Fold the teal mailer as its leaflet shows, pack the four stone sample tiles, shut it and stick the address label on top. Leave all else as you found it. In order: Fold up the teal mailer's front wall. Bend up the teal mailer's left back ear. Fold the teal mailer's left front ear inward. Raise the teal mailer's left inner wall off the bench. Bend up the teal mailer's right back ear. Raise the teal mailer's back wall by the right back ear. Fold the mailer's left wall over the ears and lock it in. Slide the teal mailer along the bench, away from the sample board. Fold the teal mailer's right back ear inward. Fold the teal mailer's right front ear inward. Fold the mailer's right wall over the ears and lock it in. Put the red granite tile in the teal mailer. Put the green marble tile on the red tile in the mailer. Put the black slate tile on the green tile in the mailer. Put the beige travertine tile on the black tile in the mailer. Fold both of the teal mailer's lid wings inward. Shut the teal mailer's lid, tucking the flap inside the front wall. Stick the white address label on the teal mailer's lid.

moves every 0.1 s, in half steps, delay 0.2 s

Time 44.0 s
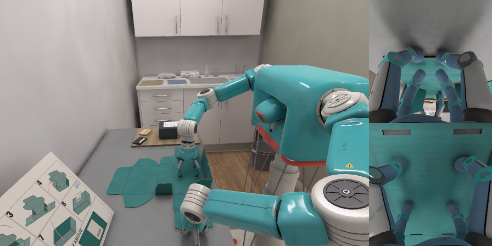C524 R503637437501600500573499431085t500451623i550500623m500549623r450500623e530571503 L505635366498586552431536437026t500520623i521500623m500480623r480500623e565561304

L504484512530500500500
Rm500503500r505500501 L502472518530500500500
Ri492500501 L502462526528500498500t500499500
L501458538524500498500t500499499i494500499
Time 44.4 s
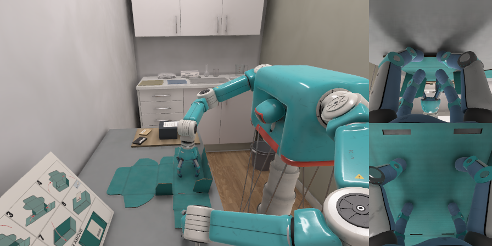C524 R503637437501600500573499432085t500451623i550500623m500549623r451500623e530571503 L505632366497573568431547446028t500521624i522500624m500480623r480500623e569565303

L499458548516500500500
Rr503500501 L499464560500500500500t500499499i493500499
Ri491500501 L497474568486500500500t500499500i493500500
Rm500502501 L497496562476500498500
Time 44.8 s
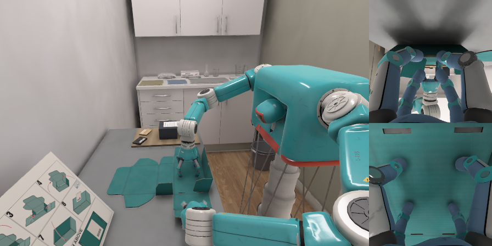C524 R503637437500600500573500431086t500451623i551500623m500550623r452500623e530571503 L505623370497565576431553452027t500520623i522500623m500480623r480500623e569563302

Ri490500501r502500501 L499514548468500498500
Rm500501501 L497508536468500498500i503500502
L498496530474500500500i503500501
Rr501500501 L498478532482500500500
